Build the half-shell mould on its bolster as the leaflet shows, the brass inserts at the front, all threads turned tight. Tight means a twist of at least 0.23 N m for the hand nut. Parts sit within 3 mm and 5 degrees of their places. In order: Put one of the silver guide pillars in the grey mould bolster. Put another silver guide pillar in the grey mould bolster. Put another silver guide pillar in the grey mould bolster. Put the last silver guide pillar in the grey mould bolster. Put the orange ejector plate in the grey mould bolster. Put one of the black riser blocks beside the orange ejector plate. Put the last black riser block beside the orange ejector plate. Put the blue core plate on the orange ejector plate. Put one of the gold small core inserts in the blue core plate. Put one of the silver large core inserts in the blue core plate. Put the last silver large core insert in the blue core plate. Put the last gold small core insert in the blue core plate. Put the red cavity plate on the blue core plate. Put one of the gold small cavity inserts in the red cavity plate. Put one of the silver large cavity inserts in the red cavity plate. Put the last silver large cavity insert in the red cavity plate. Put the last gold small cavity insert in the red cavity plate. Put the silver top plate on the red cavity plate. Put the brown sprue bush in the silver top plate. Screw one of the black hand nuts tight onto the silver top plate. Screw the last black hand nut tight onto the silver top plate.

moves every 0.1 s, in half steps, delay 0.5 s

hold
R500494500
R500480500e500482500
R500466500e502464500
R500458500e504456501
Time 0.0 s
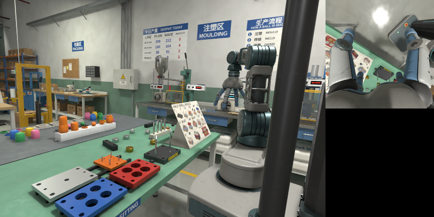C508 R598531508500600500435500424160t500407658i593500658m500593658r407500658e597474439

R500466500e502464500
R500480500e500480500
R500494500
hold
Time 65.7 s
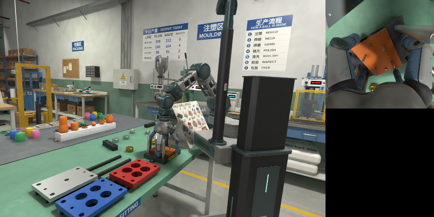C508 R504593491500600501404500526135t500423658i577500658m500577658r423500658e553484521

R497408504
R494414513500496500500
R479442541502490502500
R465472569503484505500
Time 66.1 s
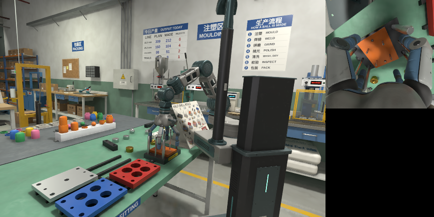C508 R504577491500600501404499526134t500423658i577500658m500577658r423500658e558479525

R454496590505480505500
R450506598507476505500
R450512602507474505500
R450512602507476507500
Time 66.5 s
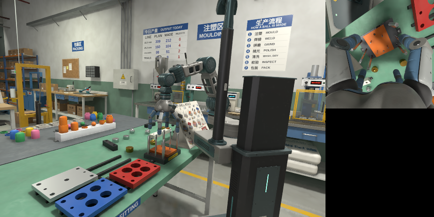C508 R502562495498600501403498523134t500423658i577500658m500577658r423500658e562474529

R450512602507476507500e484518524
R450510602507476507500
R454512602507474505500
R454512604507476505500
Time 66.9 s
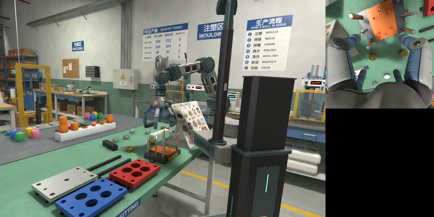C508 R491563517494600504400494504134t500423658i577500658m500577658r423500658e561475534

R459512605507476505500
R467510606509474505500
R473512609509474505500
R477512610509476505500
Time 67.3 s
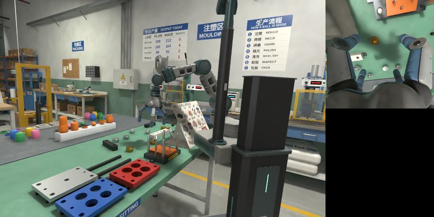C508 R482565536490599507401491488134t500423658i577500658m500577658r423500658e557478540

R485512611509476505500
R491510612509476505500
R497510613509476505500
R501512613509476505500
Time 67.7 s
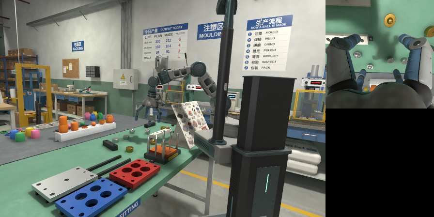C508 R475567558486598510405489470134t500423658i577500658m500577658r423500658e553481548

R505512612512476504500
R507510612512476504500e507526548
R507510612510476504500
R509510615510476504500
